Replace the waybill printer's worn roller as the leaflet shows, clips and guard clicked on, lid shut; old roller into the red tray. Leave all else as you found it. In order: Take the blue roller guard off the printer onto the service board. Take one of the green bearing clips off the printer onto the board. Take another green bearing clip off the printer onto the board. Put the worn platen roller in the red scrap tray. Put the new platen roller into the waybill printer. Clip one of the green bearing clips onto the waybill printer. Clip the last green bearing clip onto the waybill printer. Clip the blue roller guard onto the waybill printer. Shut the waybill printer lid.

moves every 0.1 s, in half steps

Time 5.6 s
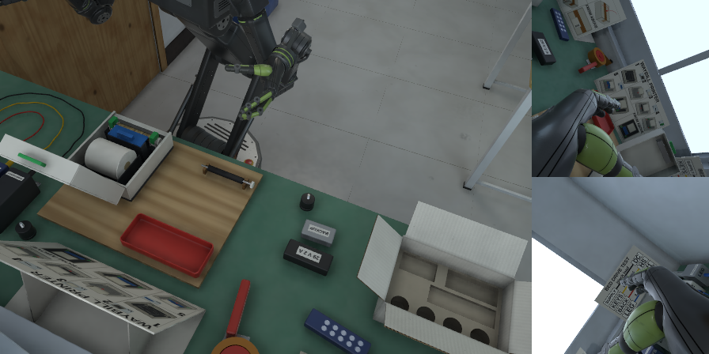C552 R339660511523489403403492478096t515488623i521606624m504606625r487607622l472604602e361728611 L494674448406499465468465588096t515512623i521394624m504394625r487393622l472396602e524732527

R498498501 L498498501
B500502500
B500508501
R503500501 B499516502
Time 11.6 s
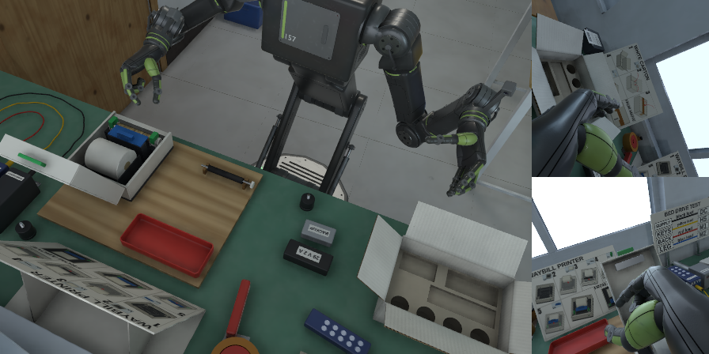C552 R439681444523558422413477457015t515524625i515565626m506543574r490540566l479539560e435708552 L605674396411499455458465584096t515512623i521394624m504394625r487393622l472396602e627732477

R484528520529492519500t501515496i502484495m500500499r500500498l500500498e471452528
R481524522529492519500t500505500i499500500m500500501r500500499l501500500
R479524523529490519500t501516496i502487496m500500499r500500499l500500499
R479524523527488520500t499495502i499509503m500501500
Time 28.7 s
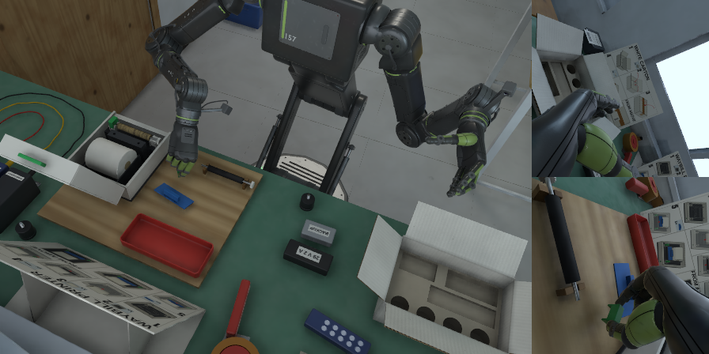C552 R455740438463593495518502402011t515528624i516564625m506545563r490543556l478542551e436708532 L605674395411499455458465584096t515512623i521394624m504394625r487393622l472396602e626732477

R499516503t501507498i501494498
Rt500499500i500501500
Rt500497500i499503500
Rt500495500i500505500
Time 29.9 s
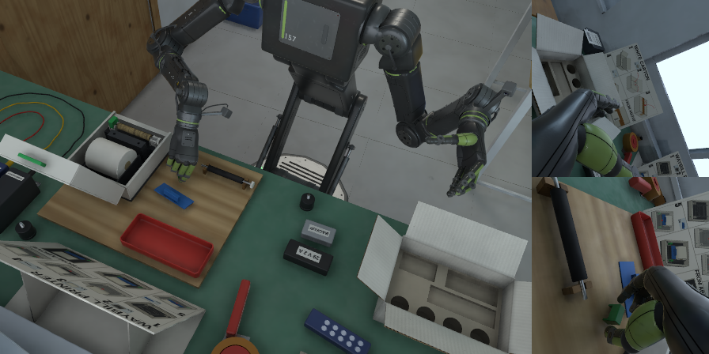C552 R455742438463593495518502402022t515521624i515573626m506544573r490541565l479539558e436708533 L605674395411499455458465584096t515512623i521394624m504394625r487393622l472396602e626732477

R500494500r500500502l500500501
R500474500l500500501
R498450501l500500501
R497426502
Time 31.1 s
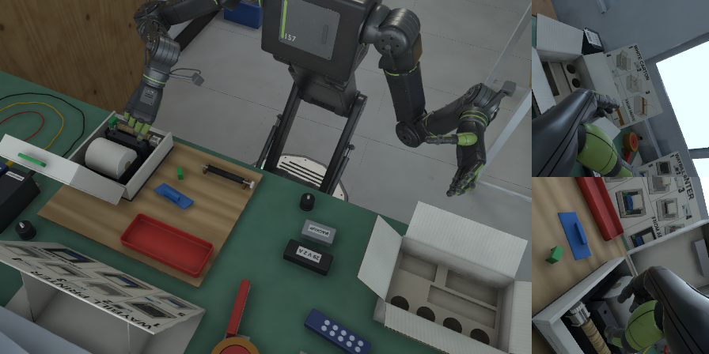C552 R427719456463593507484501401022t515521624i515573626m507544574r490540566l479539559e427695546 L605674396411499455458465584096t515512623i521394624m504394625r487393622l472396602e626732477

R414498558500530500500
R412498559500530500500
R417500556501530502500e492462550
R437504543501524502500
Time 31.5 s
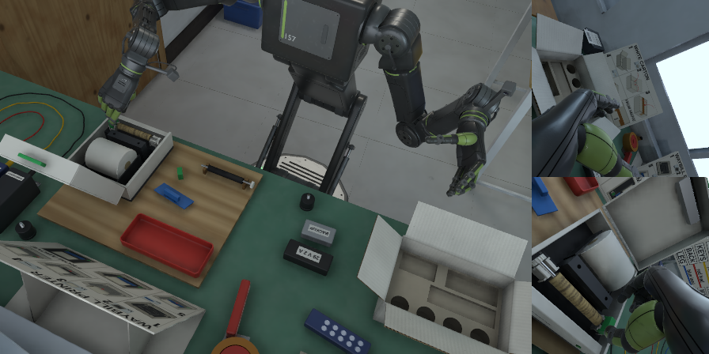C552 R409719469466593515462502407022t515521624i515573626m507544574r490540566l479539559e425687558 L605674396411499455458465584096t515512623i521394624m504394625r487393622l472396602e626732477

R459508529500516500500
R480506513
hold
R500498500
hold
R501500502
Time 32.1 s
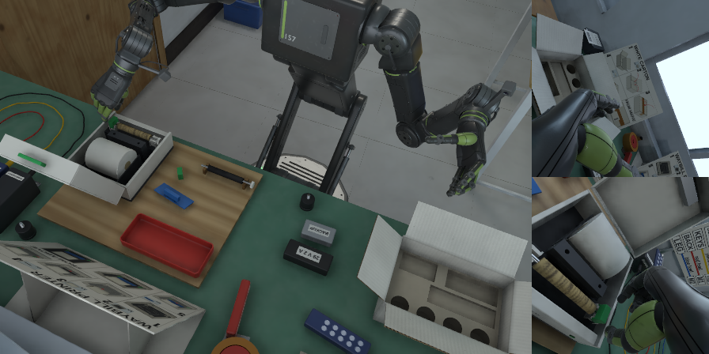C552 R405720472467593517458502409022t515521624i515573626m507544574r490540566l479539559e425685562 L605674396411499455458465584096t515512623i521394624m504394625r487393622l472396602e627732477

R500516500
R499530498t500505500i500494500
R500532500
R498526501t500505500i500494500
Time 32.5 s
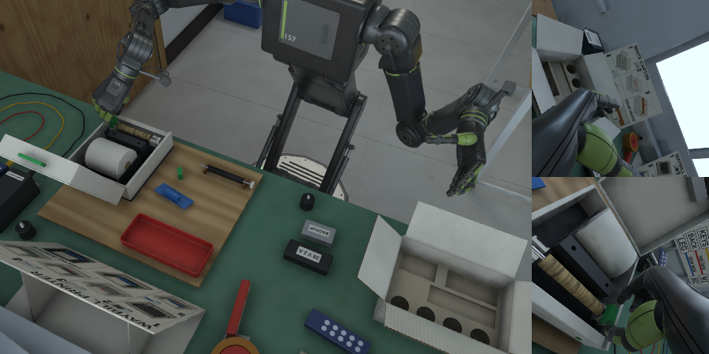C552 R404726472467593517458502409017t515524624i515569626m507544574r490540566l479539559e426687562 L605674396411499455458465584096t515512623i521394624m504394625r487393622l472396602e627732477

R501514502t500504500i500494500
R501504502t500499500i500494500
Rt500499500i501494500
Rt501509498i502491497r500500499l500500499
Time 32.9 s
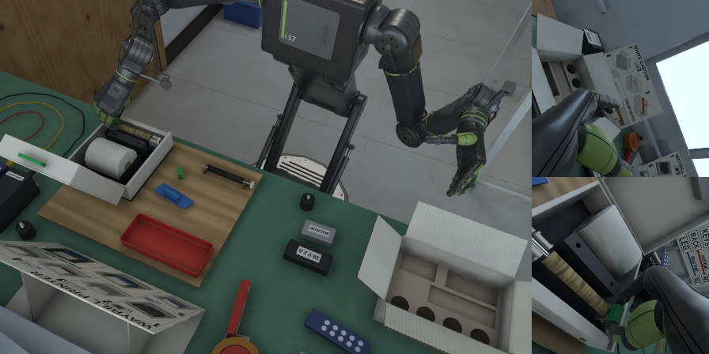C552 R404728472467593517458501409014t515525624i515565626m507544574r490540566l479539559e426687562 L605674396411499455458465584096t515512623i521394624m504394625r487393622l472396602e627732477

Rt502519495i503482494m500500497r500500497l501500498
Rt502527491i504475489l501500497
Rm500500497r500500497
Ri505475490m500500497r500500497l501500497
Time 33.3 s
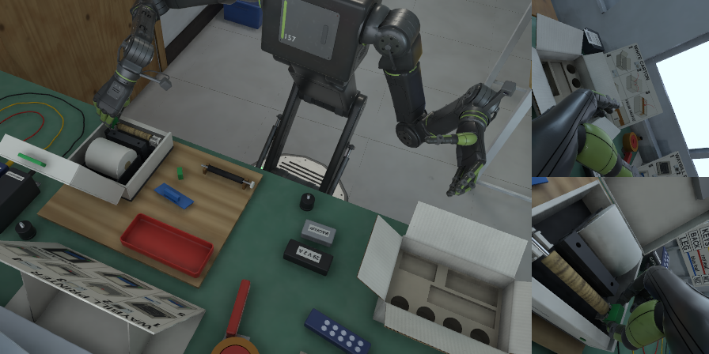C552 R404728472467593517458502409011t515528624i515563625m507544571r490540563l479539556e426687562 L605674396411499455458465584096t515512623i521394624m504394625r487393622l472396602e627732477

R503494501m500500497r500500497
R503482501m500500497r500500497l500500498
R506470498500498500500m500500497r500500497l500500498
R508454497
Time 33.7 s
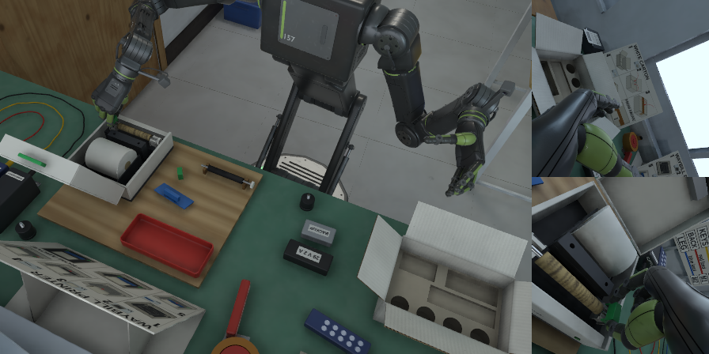C552 R404724472466593517458501409009t513529624i526563626m507544567r491540559l479539554e426686562 L604674395411499455458465584096t515512623i521394624m504394625r487393622l472396602e626732477

R517446496500496500500t501524492i494474489m500500497r500501498l500501498
R545462488500486500500t510523492i494475488m500500497
R576484477502476499500t514523492i493475488r499501498
R594496472502470499500
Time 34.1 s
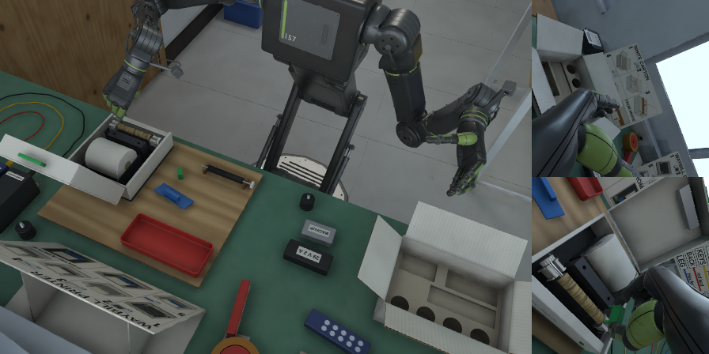C552 R416718468465593513470502405011t516527624i516563625m507544564r490541557l479540552e425686559 L605674396411499455458465584096t515512623i521394624m504394625r487393622l472396602e627732477

R600496471500470500500t511526491i503477491m500501499r499501499l500501499
R600498471500470500500
R599498472500470500500t501527491r500502499
R600498471499470498500t498526491l500501499
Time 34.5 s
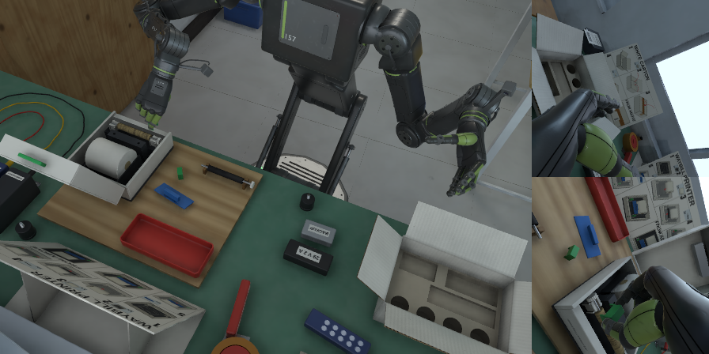C552 R438717461462592504493502400011t522528624i515563625m507545563r490542556l478541551e426693551 L605674396411499455458465584096t515512623i521394624m504394625r487393622l472396602e627732477

R599500469499470498500
R596506471499468498500
R591516475500468500500t498525491
R566546484502480499500
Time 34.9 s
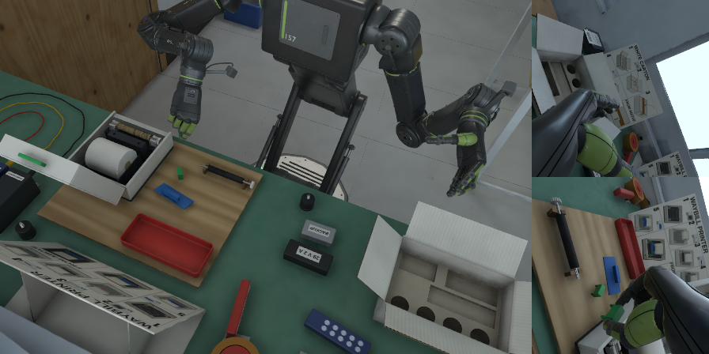C552 R458721454462592496516502401011t520528624i515563625m507545563r490543556l478542551e430700540 L605674395411499455458465584096t515512623i521394624m504394625r487393622l472396602e627732477

R541574490501490497500
R519584497499496498500t498525491i504475490r500501500
R506578501
R499558503
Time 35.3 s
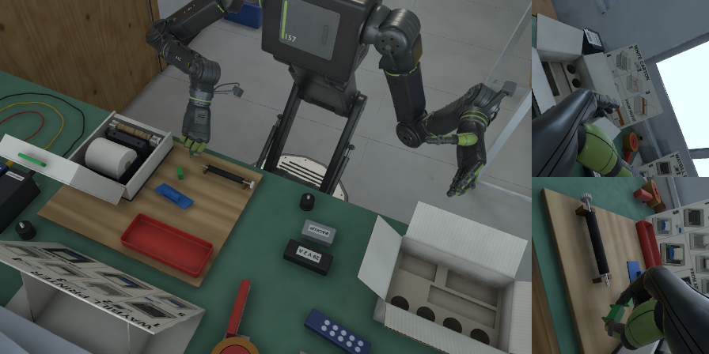C552 R462738453463593495518502402011t517528624i515564625m507545563r490543556l478542550e434707542 L605674396411499455458465584096t515512623i521394624m504394625r487393622l472396602e627732477

R498538501t500519494i504481493
R498518501t501507498i501493498
Rt502499500i500501500
Rt501497500i499503500
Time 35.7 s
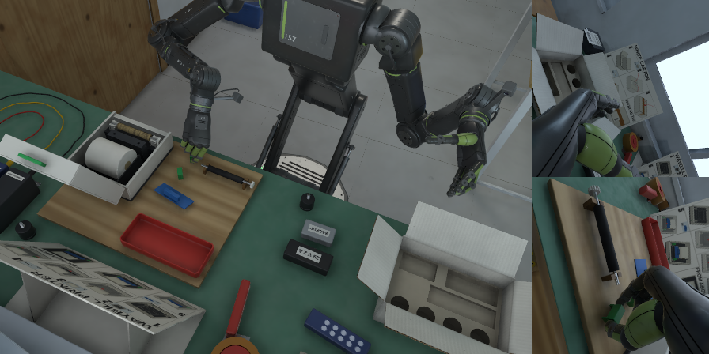C552 R462742453463593495518502402014t518527624i515566626m507545563r490543556l478542550e435709544 L605674395411499455458465584096t515512623i521394624m504394625r487393622l472396602e627732477

Rt501495500i500504500
Rt498493500i500508500m500498503r500498503l500499503
Rt498495500i500506500m500499507r500499503
Rt497498500m500498508r500498506l501498506
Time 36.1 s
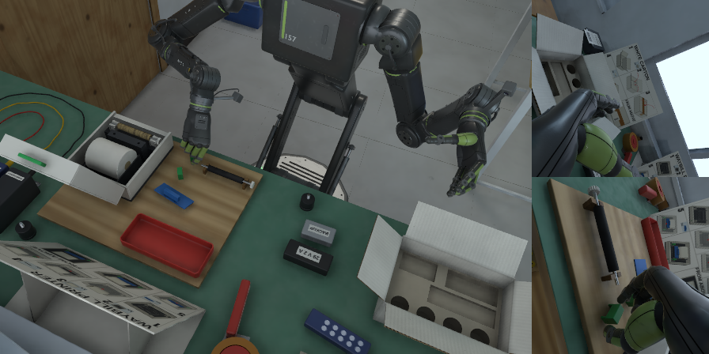C552 R462742453463593495518502402023t517520624i515573626m507543568r490542559l478541553e435709544 L605674396411499455458465584096t515512623i521394624m504394625r487393622l472396602e627732477

Rm500500506r500499503l501499503
Ri500499500m499500505l500500502
Ri500499500r500500502l500500502
hold
hold
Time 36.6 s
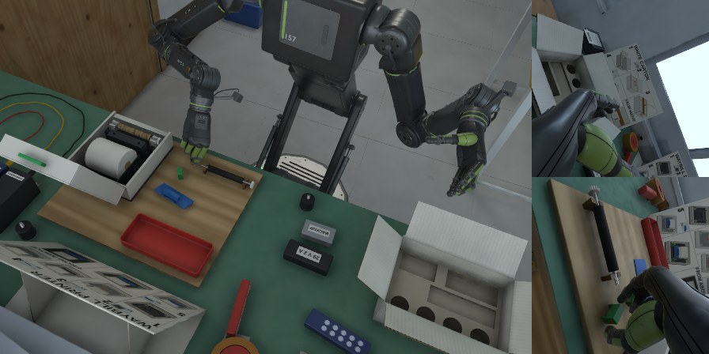C552 R462742453463593495518502402022t515521624i515573626m506543574r490541563l478540557e435709544 L605674396411499455458465584096t515512623i521394624m504394625r487393622l472396602e627732477

R500478500r500500502l500500502
R500454500r500500502e486482485
R498432501
R497422502t500504500i500494499r500499502l501499501
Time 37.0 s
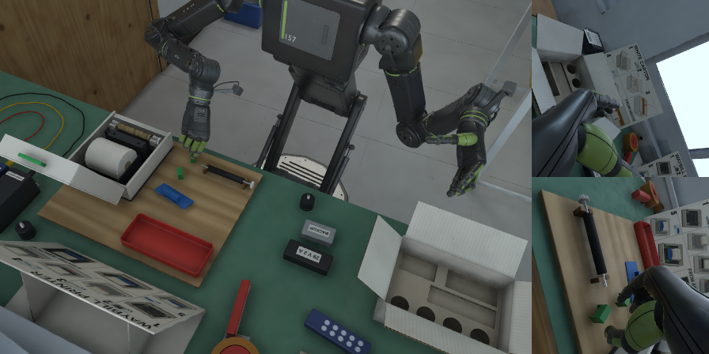C552 R462733453463593495518502402022t515521624i515573626m506543574r490541565l478540559e433705541 L605674396411499455458465584096t515512623i521394624m504394625r487393622l472396602e627732477

R486426504499502498500r500499501
R472440508497508495500t500504500i500494500
R457460514493516490500t500504500i500496500
R446478516489522486500i500496500
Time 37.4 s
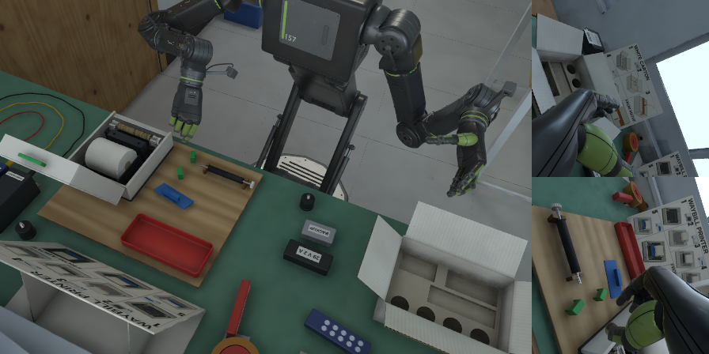C552 R456720455466594494512498401015t515525624i515567625m506543574r490540566l479539560e429700542 L605674395411499455458465584096t515512623i521394624m504394625r487393622l472396602e627732476

R438490519487526484500t500503500i500497500
R432496520487528484500t500501500
R429498520486528483500t500509498i501490498m500501499r500500499l500501499
R429500520486526483500t500504499i500495499m500501500r499500500
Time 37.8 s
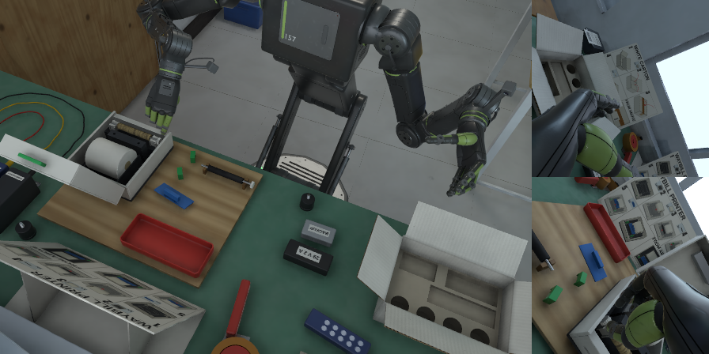C552 R442719459477597490491488401009t515529624i515563625m506543573r490540566l479539560e428694557 L605674396411499455458465584096t515512623i521394624m504394625r487393622l472396602e627732477

R430498521487526484500t501513497i502487496m500500498r500500498l500501498
R432498520487528484500t500497501i499506501m500500501r500500501l500500501
R432500520487528484500
R435502518487526484500t499493502
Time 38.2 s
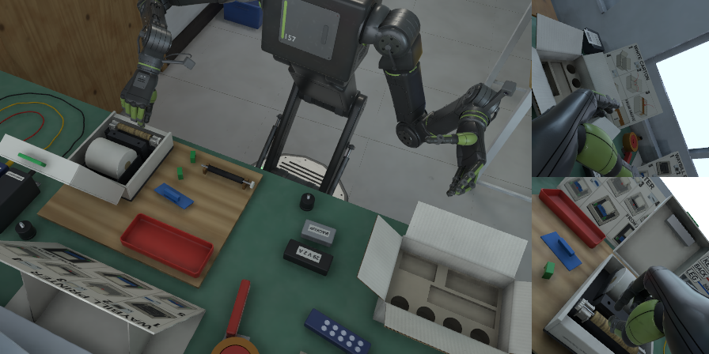C552 R427719463487598484469481407004t516533623i516561625m506544574r490540566l479539559e427686568 L605674396411499455458465584096t515512623i521394624m504394625r487393622l472396602e627732477

R454510513492518488500
R477520508496508493500
R491516504
hold
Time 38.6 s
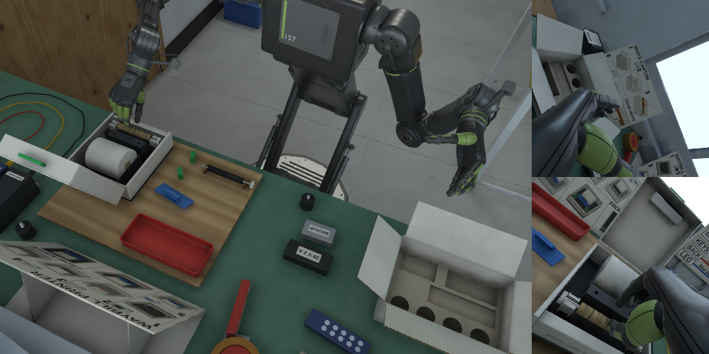C552 R420722465492598481460479411009t515529624i515564625m506544574r490540566l479539560e428683573 L605674396411499455458465584096t515512623i521394624m504394625r487393622l472396602e627732477

hold
hold
R502500499500502500500
R502502499
R502514499
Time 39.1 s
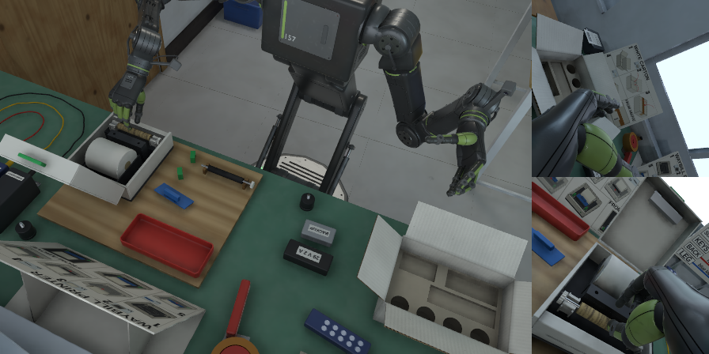C552 R420723465492598481459479411009t515529624i515564625m506544574r490540566l479539560e428684572 L605674396411499455458465584096t515512623i521394624m504394625r487393622l472396602e627732477

R500528500
R500532500
R501528502
R503524501
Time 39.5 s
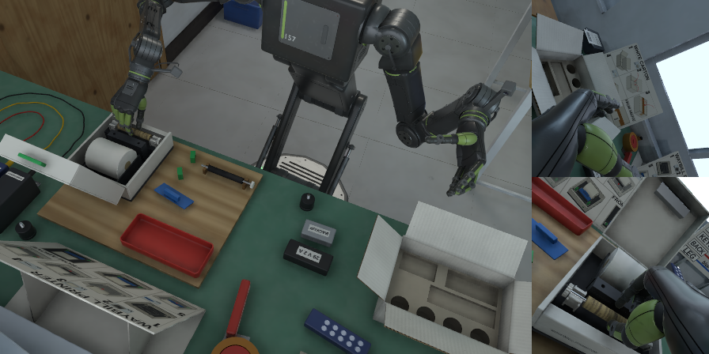C552 R420729465492598481459479411009t515529624i515564625m506544574r490540566l479539560e429686572 L605674396411499455458465584096t515512623i521394624m504394625r487393622l472396602e627732477

R500520500
R500514500
hold
hold
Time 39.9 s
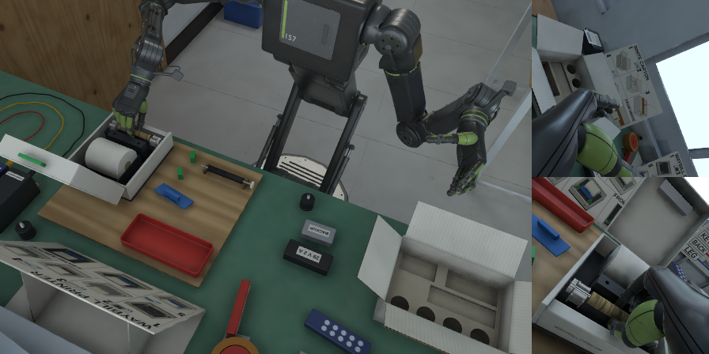C552 R421731465491598481460479411006t515531624i515562625m506544574r490540566l479539560e429688572 L605674396411499455458465584096t515512623i521394624m504394625r487393622l472396602e627732477

Rt500501500i500501501
Rt501507499i501496499m500500499r500500498l500500499
Rt501512497i501490497m500500497r500500497l501500497
Rt501513496i502488496
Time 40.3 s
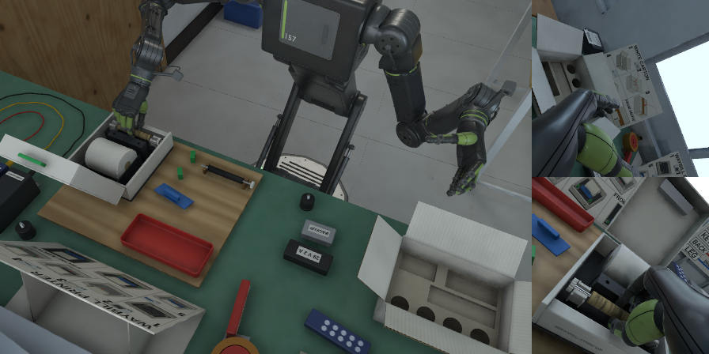C552 R421732465491598481460479411004t515533624i516561625m506544572r490540564l479539558e429688573 L605674396411499455458465584096t515512623i521394624m504394625r487393622l472396602e627732477

Rt501513496i502488496m500500497r500500497
Rm500500497r500500497l501500497
Rm500500497
Rm500500497r500500497
Rm500500497r500500497l500500498
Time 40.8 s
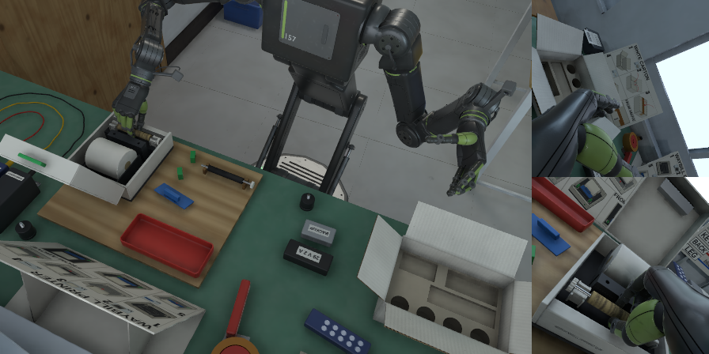C552 R421732465491598481459479411004t515533624i516561625m506544568r490540561l479539555e429688572 L605674396411499455458465584096t515512623i521394624m504394625r487393622l472396602e627732477

hold
Rm500500497r500501497l500500498
R499500498
R499490498m500500497l500501499
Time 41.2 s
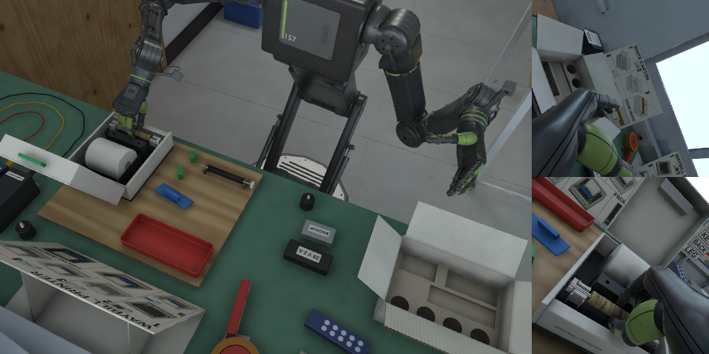C552 R421731465492598481459479411004t515533624i516561625m506544565r491541557l479540552e429688572 L605674396411499455458465584096t515512623i521394624m504394625r487393622l472396602e627732477

R500474500
R500458500m500501498r499501499l500501499
R507454496
R537462481
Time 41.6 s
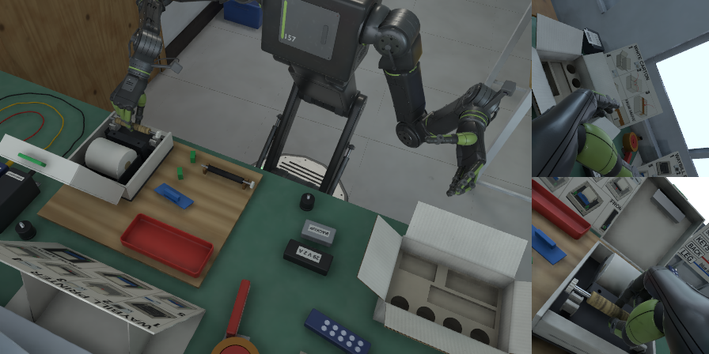C552 R422723464491598481459479411005t515533624i516561625m506545563r490541556l478541551e428685572 L605674396411499455458465584096t515512623i521394624m504394625r487393622l472396602e627732476

R567474464r500502499l500501499
R585486455
R593494449
R595498448
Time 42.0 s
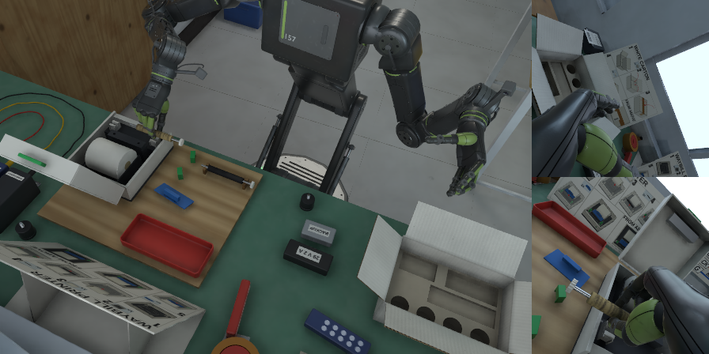C552 R441721454492598481459479411005t515533624i516561625m506545562r490543556l478542551e430699558 L605674396411499455458465584096t515512623i521394624m504394625r487393622l472396602e627732476

R594498446e526558400
R584500438e533546396
R574502426e539540391
R554506410e540528393
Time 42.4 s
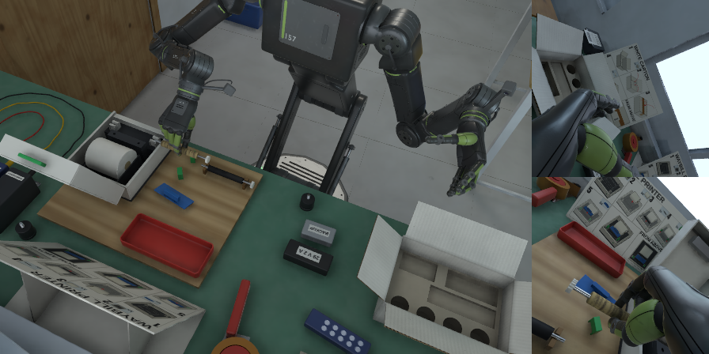C552 R459722438491598481460479411005t515533624i516561625m506545562r490543556l478542551e438710535 L605674396411499455458465584096t515512623i521394624m504394625r487393622l472396602e626732477

R531510401e537514402
R508510397e532500413
R489512398500500500500e528490422
R479512397
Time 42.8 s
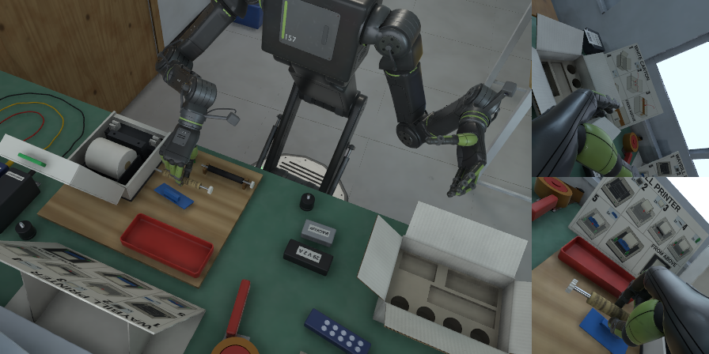C552 R460724415491598483460481411005t515533624i516561625m506545562r490543556l478542551e445711515 L605674395411499455458465584096t515512623i521394624m504394625r487393622l472396602e627732477

R474512398499500498500
R474512398
R474512398
R474512398
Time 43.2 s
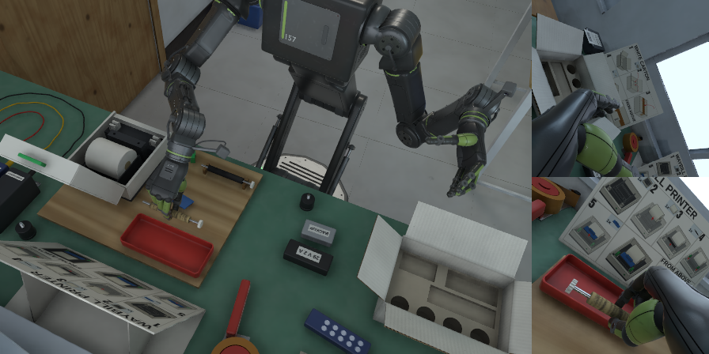C552 R455727392492598483460482410005t515533624i516561625m506545562r490543556l478542551e453706498 L605674395411499455458465584096t515512623i521394624m504394625r487393622l472396602e626732477

R475514406
R483524440
R488534474
R491526497
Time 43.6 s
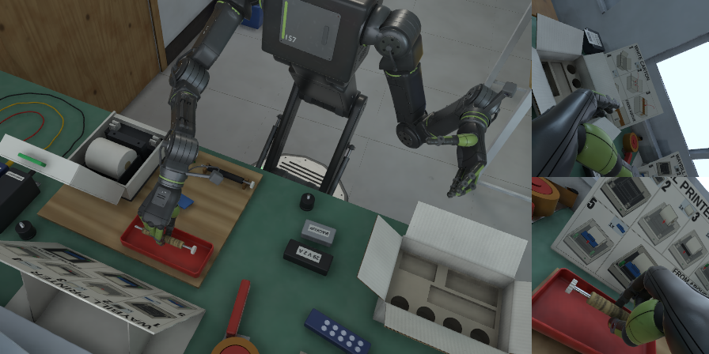C552 R453733380492598483460481410005t515533624i516561625m506545562r490543556l478542551e460700487 L605675395411499455458465584096t515512623i521394624m504394625r487393622l472396602e626732477

R495510503t502513496
hold
hold
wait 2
R498496504
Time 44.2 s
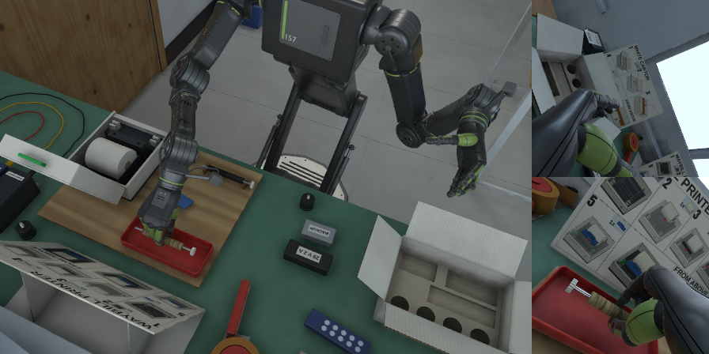C552 R452734380492598482460480411005t515533624i516561625m506545562r490543556l478542551e460701488 L605674395411499455458465584096t515512623i521394624m504394625r487393622l472396602e626732477

R498496504
hold
hold
R503508505502504499500
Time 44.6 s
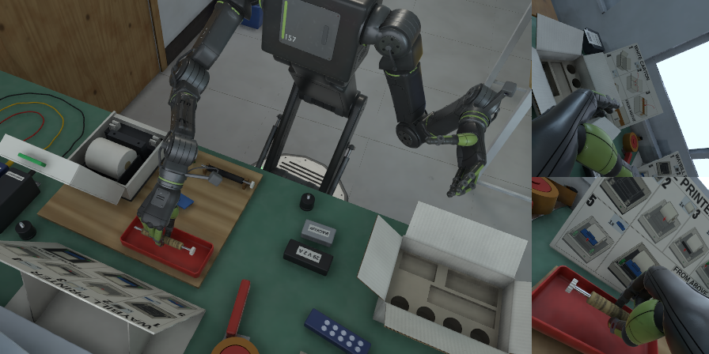C552 R452734380492598482460480411005t515533624i516561625m506545562r490543556l478542551e460701488 L605674395411499455458465584096t515512623i521394624m504394625r487393622l472396602e626732477

R504520507502508499500
R503526505
R502524503
R502522503
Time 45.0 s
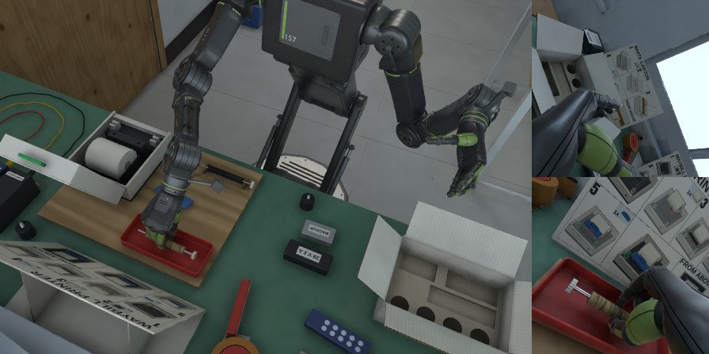C552 R453740381491598483456481412005t515533624i516561625m506545562r490543556l478542551e462702488 L605674395411499455458465584096t515512623i521394624m504394625r487393622l472396602e626732477

R499518503t502510497i501491497
Rt500503499i500497499
Rt500499500i500501500
Rt500497500i500503500
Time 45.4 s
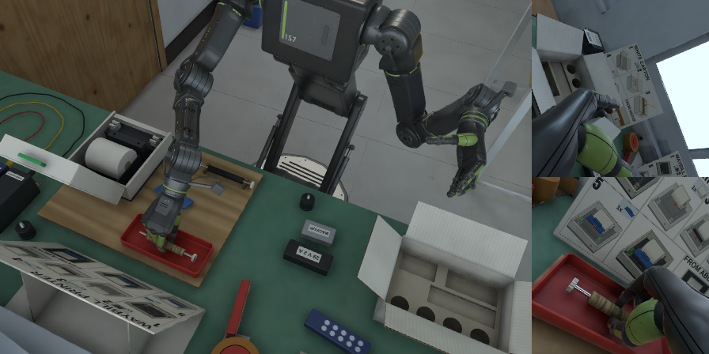C552 R453742381491598483456481412007t515532624i516562625m506545562r490543556l478542551e463703488 L605674395411499455458465584096t515512623i521394624m504394625r487393622l472396602e626732477

Rt500497500i500503500
hold
Rt500497500m500499503r500499502l500499501
Rt500497500i500502500m500499506r500497503l501498505
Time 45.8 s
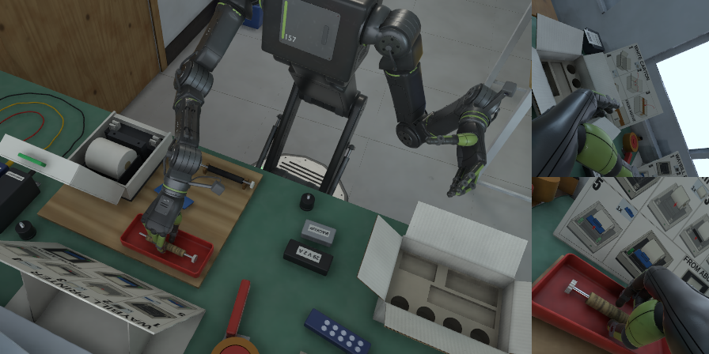C552 R453741381491598483456481412011t515529624i516565625m506544564r490542557l478541551e463703488 L605674395411499455458465584096t515512623i521394624m504394625r487393622l472396602e626732477

Rr500498506l500499504
Rr500499504l501498504
Rm500498504l500499505
Ri499501500m500498504r500500502l501499504
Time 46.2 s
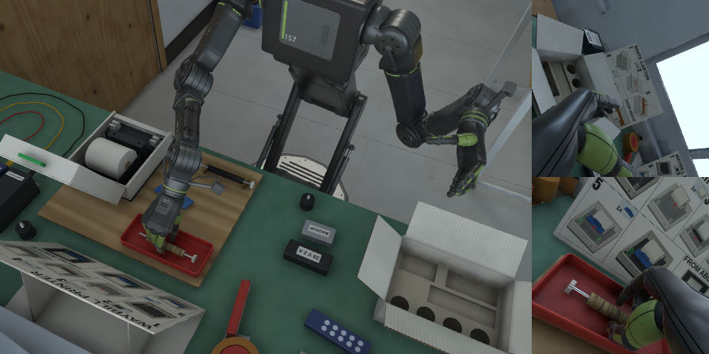C552 R453741381491598483456481412013t515527624i516567625m506543570r490541561l478539557e463703488 L605674395411499455458465584096t515512623i521394624m504394625r487393622l472396602e626732477

Rm500499504r500500502
R499494503r500500502
R499476503r500500502l500500501
R502456506t500498500m500501501r500500502e484486501
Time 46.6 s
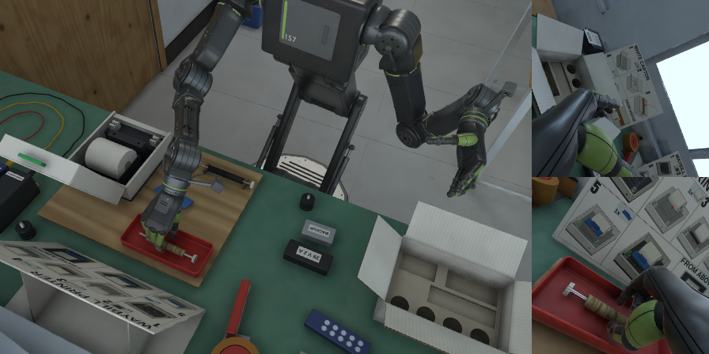C552 R453738381491598483456481412013t515527624i515568625m506542572r490541564l479539559e462703488 L605674395411499455458465584096t515512623i521394624m504394625r487393622l472396602e626732477

R514448525498500501500m500501501r500500502
R526456548497500502500
R539474572494498502500m500501501
R548490586492498503500m500501501
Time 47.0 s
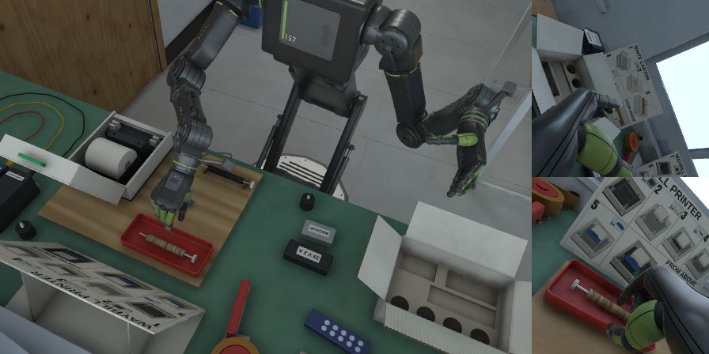C552 R460731392490597479457477413015t515525624i515568625m506543573r490541565l478539560e456706495 L605674395411499455458465584096t515512623i521394624m504394625r487393622l472396602e627732477

R553498592493498504500
R554500591493498504500
R553500590492500503500e491534560
R553500590494500502500e492530558
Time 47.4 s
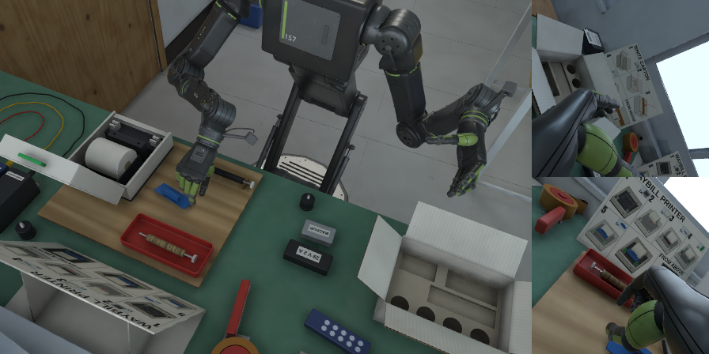C552 R471731411487595473459470414016t515525624i515568625m507544574r490541565l478539560e454716510 L605674395411499455458465584096t515512623i521394624m504394625r487393622l472396602e627732477

R553500590495498503500e498530556
R553500590495498503500e503528556
R551498586494498502500e505524552
R544500579494500502500
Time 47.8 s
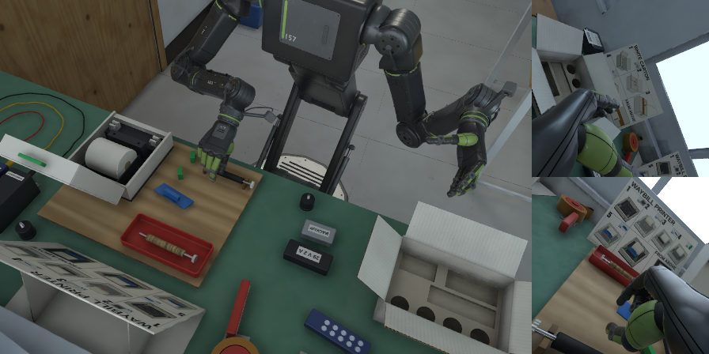C552 R483731430485594468461465415016t515525624i515568625m507544574r490541565l478539560e454722522 L605674395411499455458465584096t515512623i521394624m504394625r487393622l472396602e626732477

R534500559497500502500
R522500538498500501500
R510500520498500501500
hold
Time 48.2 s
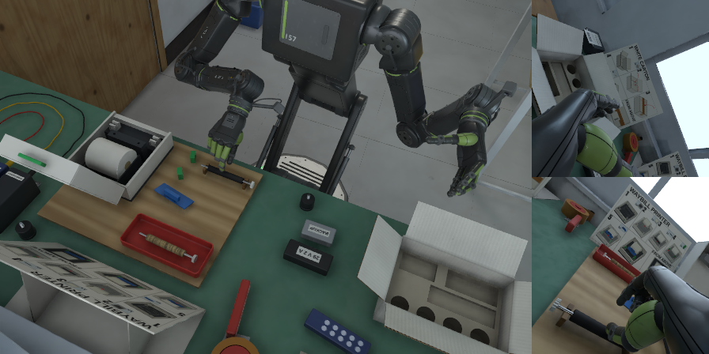C552 R487731437484593466461462416016t515525624i515568625m507544574r490541565l478539560e456725527 L605674395411499455458465584096t515512623i521394624m504394625r487393622l472396602e626732477

R499500503
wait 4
R500500500
hold
hold
